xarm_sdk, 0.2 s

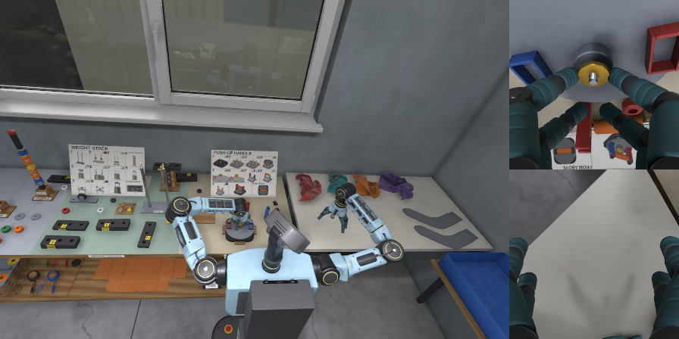R 378 -382 207, -1 0 -100, 65 76 -1, 112, tips 19 -66 131, 19 66 131, -19 66 131, -19 -66 131. L 495 76 67, 36 -10 -93, 26 97 -1, 23, tips 19 19 132, 19 -20 132, -19 -13 130, -19 13 130. Base. Camera -457 186 1236, 76 -12 -64, -7 -99 10
right.set_servo_cartesian([378.1, -381.8, 206.8, -179.7, -0.2, 139.8])
right.set_gripper_position(850)
right.move_thumb(18.6, -65.9, 131.1)
right.move_index(18.6, 65.8, 131.2)
right.move_middle(-18.6, 65.8, 131.2)
right.move_ring(-18.6, -65.8, 131.2)
left.set_servo_cartesian([494.7, 75.5, 67.3, -179.7, 22.2, 165.1])
left.set_gripper_position(176)
left.move_thumb(18.5, 18.9, 131.6)
left.move_index(18.6, -20.5, 131.8)
left.move_middle(-18.6, -13.4, 129.9)
left.move_ring(-18.6, 13.3, 129.9)
base.move(0.0, 0.0, 0.0)

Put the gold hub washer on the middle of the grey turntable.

right.set_servo_cartesian([378.0, -381.9, 206.8, -179.7, -0.2, 139.8])
right.move_thumb(18.6, -65.8, 131.2)
right.move_index(18.6, 65.7, 131.2)
right.move_middle(-18.6, 65.7, 131.2)
right.move_ring(-18.6, -65.7, 131.2)
left.set_servo_cartesian([494.7, 75.8, 64.4, -179.7, 22.2, 165.1])
left.set_gripper_position(58)
left.move_thumb(18.5, 14.4, 130.4)
left.move_index(18.6, -12.2, 129.7)
left.move_middle(-18.6, -13.5, 130.1)
left.move_ring(-18.6, 13.4, 130.1)
